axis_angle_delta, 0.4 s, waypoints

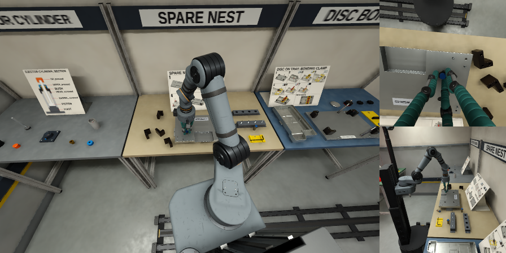R 521 16 75, 0 0 -100, -55 83 0, 23. Base. Head -17 52. Camera 12 147 786, 59 -18 -78, -29 -96 0

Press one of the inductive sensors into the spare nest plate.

position: 0.0 0.0 -1.1; gripper: 0.0
base: 0.0 0.0 0.0
